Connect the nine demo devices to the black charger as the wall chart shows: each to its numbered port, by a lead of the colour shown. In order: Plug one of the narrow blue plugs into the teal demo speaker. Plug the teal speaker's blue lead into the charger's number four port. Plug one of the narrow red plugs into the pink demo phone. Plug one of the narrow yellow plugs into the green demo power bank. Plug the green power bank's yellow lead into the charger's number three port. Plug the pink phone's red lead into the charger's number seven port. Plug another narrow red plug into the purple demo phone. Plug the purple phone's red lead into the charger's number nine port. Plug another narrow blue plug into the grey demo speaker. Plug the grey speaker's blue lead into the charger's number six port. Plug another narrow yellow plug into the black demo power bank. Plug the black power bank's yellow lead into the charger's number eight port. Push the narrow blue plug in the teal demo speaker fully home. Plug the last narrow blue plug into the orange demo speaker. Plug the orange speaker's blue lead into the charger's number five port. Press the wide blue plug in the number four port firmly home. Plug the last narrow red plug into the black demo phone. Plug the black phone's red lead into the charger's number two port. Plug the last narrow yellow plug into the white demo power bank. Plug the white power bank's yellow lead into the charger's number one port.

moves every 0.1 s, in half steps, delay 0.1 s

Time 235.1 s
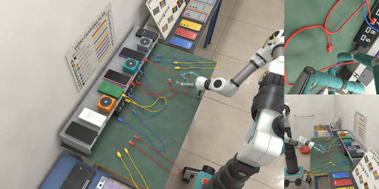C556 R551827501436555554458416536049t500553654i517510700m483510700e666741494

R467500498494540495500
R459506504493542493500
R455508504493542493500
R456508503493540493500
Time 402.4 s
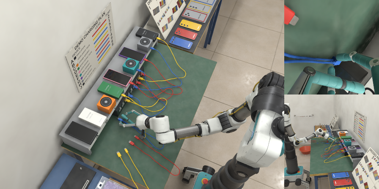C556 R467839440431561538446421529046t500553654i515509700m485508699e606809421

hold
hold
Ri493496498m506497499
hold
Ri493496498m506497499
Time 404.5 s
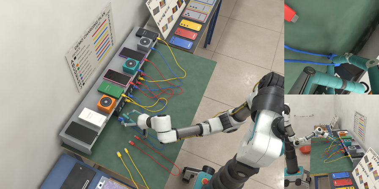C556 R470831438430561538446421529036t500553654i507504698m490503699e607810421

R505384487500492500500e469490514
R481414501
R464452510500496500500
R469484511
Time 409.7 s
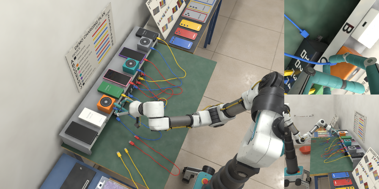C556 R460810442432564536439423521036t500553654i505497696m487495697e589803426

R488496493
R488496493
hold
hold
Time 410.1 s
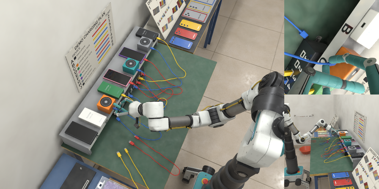C556 R459809441432564536439423521036t500553654i504498696m487494696e588803425

hold
R499500498
R508502497
R513504498
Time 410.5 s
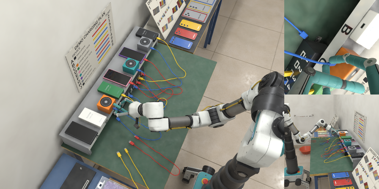C556 R460810441432564536439423521035t500553654i504500696m487496697e589803425

R519504499
hold
Ri492498497m505500499
Ri491496496m504499499
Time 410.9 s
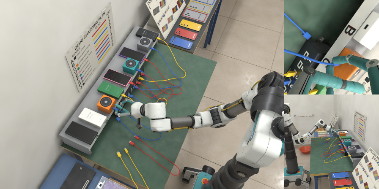C556 R462811441432563536440423521036t500553654i506505698m489502698e592804425

Rm503500499
Ri492497497
Rm504501499
R503498498i505503498m493504499
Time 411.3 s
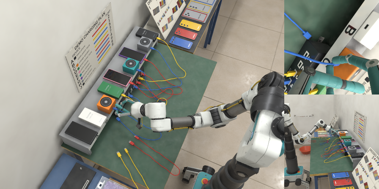C556 R462811441432563536440423521035t500553654i506504698m489502699e592804425

Rm494503498
Ri505503498m493503499
Ri510505502m496503501
Ri508504503m499503502
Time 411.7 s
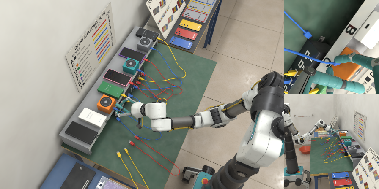C556 R462811441432563536440423521046t500553654i513508696m482507697e592804426

Ri504502503m501503502
R501498497
Ri499499501
Ri500500501
hold
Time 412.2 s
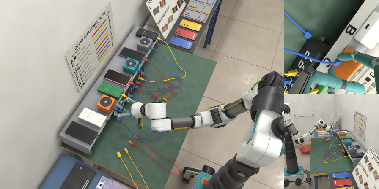C556 R462811441432563536440423521050t500553654i517510700m482510699e592804425

hold
R518482488
R536470478500502500500e512504497
R551474458501512504500e522512473
R558494443500524507500e530518448
R552518431501534512500e532520427
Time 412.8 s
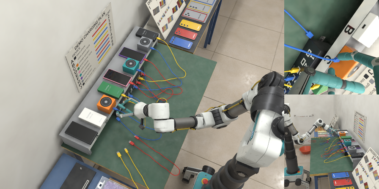C556 R468807437432562539442422523050t500553654i517510700m482510699e595806421

R546532430502540513500
R539540432502540513500
R533538439502536513500
R527530450501528512500
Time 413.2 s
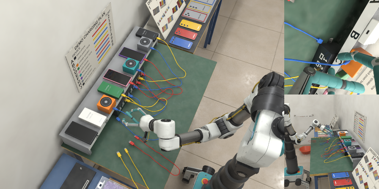C556 R476813427438558554454418535050t500553654i517510700m482510699e600808408

R520522465501522509500
R513512479
hold
R502500496
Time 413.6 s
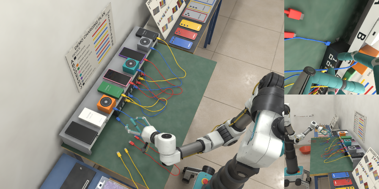C556 R479816422442554561462416539050t500553654i517510700m482510699e601809402

hold
hold
hold
R490510510
R479524522
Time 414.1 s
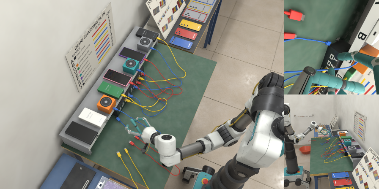C556 R479817422442554561462416539050t500553654i517510700m482510699e601808403

R468538534
R462544540
R461546542498500501500
R459548543e478494532
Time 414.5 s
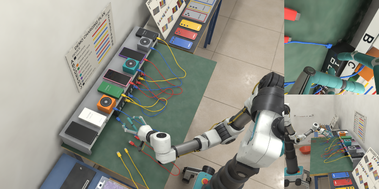C556 R473824429443555561462416540050t500553654i517510700m482510699e598808406

R459546540
R461544539
R466540535
R469538533
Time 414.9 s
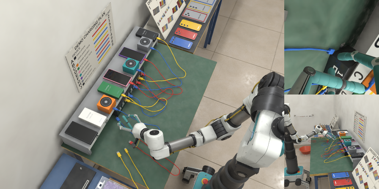C556 R466832436443555561463416540050t500553654i517510700m482510699e594807411

R473536528
R475534524
R482528517
R490522510
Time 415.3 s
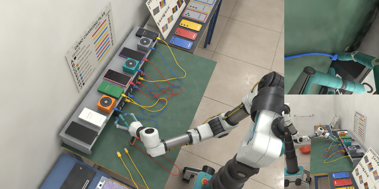C556 R462839441443555561463416540050t500553654i517510700m482510699e591805413

hold
R500506500
Ri499497499
Ri498496499
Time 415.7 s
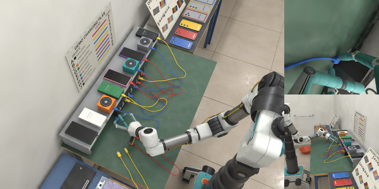C556 R461841442442555561463416540051t500553654i518512700m482510699e591805413

Ri497494499
Ri499499500
Ri500501500
Ri492497500m508496500
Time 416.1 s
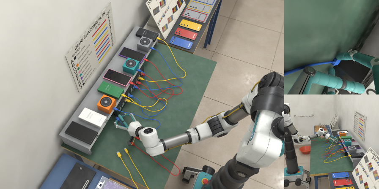C556 R461841442442555561463416540049t500553654i517508699m482510699e591805413

hold
hold
R501498497i492496499m507496499
Ri490495499m510495498
Ri489495498m511495498
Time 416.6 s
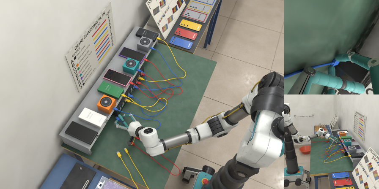C556 R461840442442555561463416540042t500553654i512507701m487507701e591805413

Ri488495496m513495496
Ri487495495m515495495
Ri488496495m515496495
Ri488497496m516497495
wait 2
R511492488
R520480476
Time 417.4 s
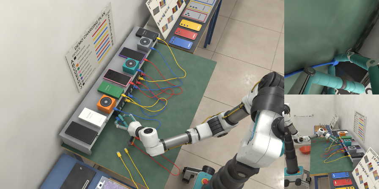C556 R461840442442554561463416540041t500553654i512506701m488506701e591805413

R537460462
R549440452e532512483
R559430445e534512479
R563424443
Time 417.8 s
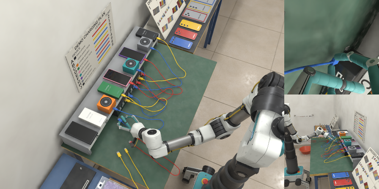C556 R467833435442555560463416540040t500553654i513505701m489506701e597808410

R564422442
R564422444
R569424463502498499500
R574430491502496499500
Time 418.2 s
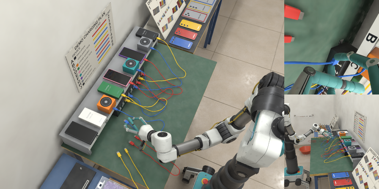C556 R478820426442555560463416540040t500553654i513505701m489506701e603809405

R574446530502492499500e557512534
R568462565500490500500e566512561
R563476588500486500500e571510580
R559482597500484500500e577506588
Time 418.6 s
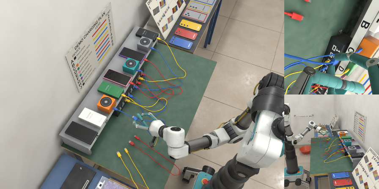C556 R490812431439555557460417538040t500553654i513505701m489506701e614811413

R556492600503482501500e585498597
R551500603503480501500e592488607
R547510604502476499500
R541518605500472500500
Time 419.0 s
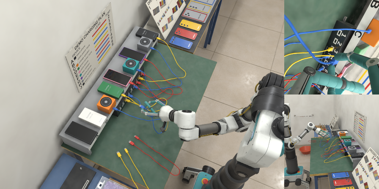C556 R500811449433555550456416533040t500553654i513505701m489506701e630810430

R528526602500472500500
R514534595500476500500
R487542579501482502500e536462577
R461550560e499478549
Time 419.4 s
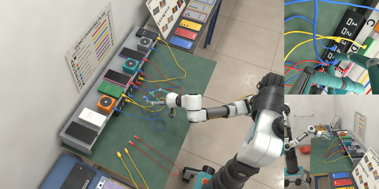C556 R504817466426555539451416525040t500553654i513505701m489506701e643803448

R441554545e468494524
R437556538e455502509
R444548538e458502507
R456540542e466498511
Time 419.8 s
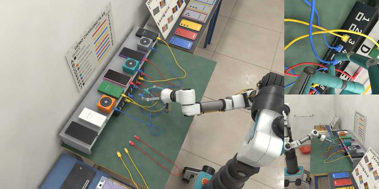C556 R494826474425554537451416524040t500553654i513505701m489506701e636803450

R472530544e479494515
R479522541e485494517
R490514528e492494513
Re498496508
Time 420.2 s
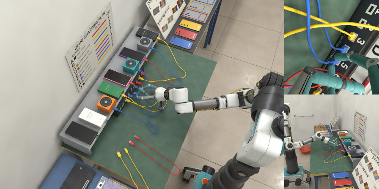C556 R489832482425554537451416524040t500553654i513505701m489506701e633802452

hold
hold
hold
R498498497499502498500
R495498496501504497500
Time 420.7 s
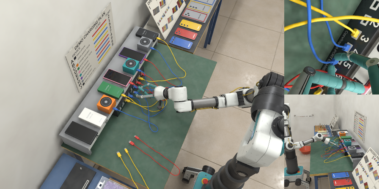C556 R488832483425554537451416524040t500553654i513505701m489506701e633802453

R495496496501506497500
R495498496502506499500
R495496496502506499500
R493496497503506498500
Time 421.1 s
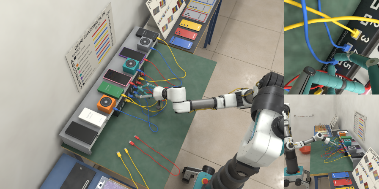C556 R487833483426555539451417525040t500553654i513505701m489506701e630803451

R493496497502508496500
R494496499
R494498499502506499500
R494500502
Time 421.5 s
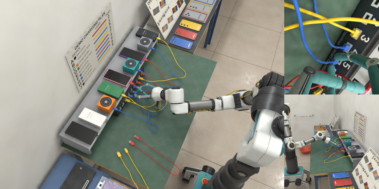C556 R486832484429556543451417526040t500553654i513505701m489506701e627804449

R493500505500502500500
R493498505
R492498506
R489496505
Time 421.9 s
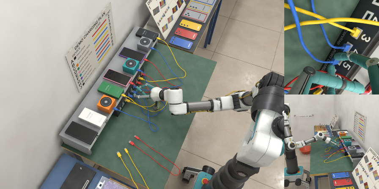C556 R486833484430556544451417527040t500553654i513504701m489505700e626804449

R486496507
R485494506
hold
hold
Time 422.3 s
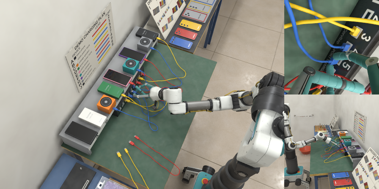C556 R484833485430556544451417527039t500553654i513501700m489503700e624804449

R499496498
R505496494
hold
hold
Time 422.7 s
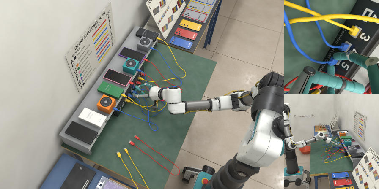C556 R484833485429556544451417527040t500553654i513503701m489505700e625804449

hold
Ri503502500m495503500
Ri505503500m492504500
Ri506503500
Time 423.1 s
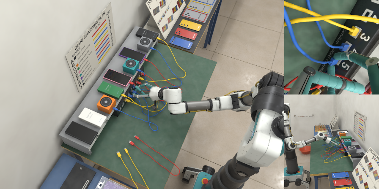C556 R484833485429556544451417527042t500553654i515504701m487506700e625804449

R501498497i502502500m496503500
Ri498501499m501500499
Ri496501499
Ri498501499m502499500
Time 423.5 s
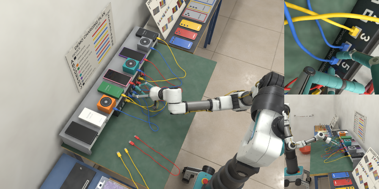C556 R484833485429556544451417527048t500554654i517507700m483509700e625804449

hold
hold
hold
hold
